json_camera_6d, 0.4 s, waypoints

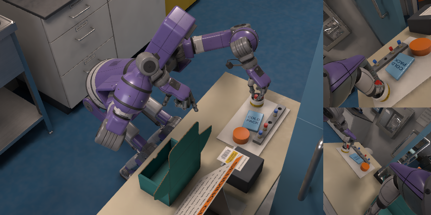R 67 -4 1454, 5 68 73, 96 17 -23, 72, tips 15 -12 123, 16 106 124, 6 44 74, -10 40 66. L 392 -48 1666, 6 68 73, -75 -46 48, 3, tips 15 -33 124, 16 -57 126, 6 -44 63, -10 -42 56. Base. Camera 1275, -6 -68 -73
{"right": {"position": [0.067, -0.004, 1.454], "rotation": [0.287, -0.711, 0.643, 0.956, 0.174, -0.234], "gripper": 0.072, "thumb": [0.015, -0.012, 0.123], "index": [0.016, 0.106, 0.124], "middle": [0.006, 0.044, 0.074], "ring": [-0.010, 0.040, 0.066]}, "left": {"position": [0.392, -0.048, 1.666], "rotation": [-0.664, 0.575, -0.479, -0.746, -0.459, 0.483], "gripper": 0.003, "thumb": [0.015, -0.033, 0.124], "index": [0.016, -0.057, 0.126], "middle": [0.006, -0.044, 0.063], "ring": [-0.010, -0.042, 0.056]}, "base": [0.000, 0.000, 0.000]}

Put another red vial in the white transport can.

{"right": {"position": [0.068, -0.004, 1.454], "rotation": [0.287, -0.711, 0.643, 0.956, 0.174, -0.235], "gripper": 0.072, "thumb": [0.015, -0.012, 0.123], "index": [0.016, 0.106, 0.124], "middle": [0.006, 0.044, 0.074], "ring": [-0.010, 0.040, 0.066]}, "left": {"position": [0.392, -0.043, 1.670], "rotation": [-0.664, 0.575, -0.479, -0.746, -0.459, 0.483], "gripper": 0.004, "thumb": [0.015, -0.032, 0.124], "index": [0.016, -0.058, 0.126], "middle": [0.006, -0.043, 0.063], "ring": [-0.010, -0.041, 0.056]}, "base": [0.000, 0.000, 0.000]}
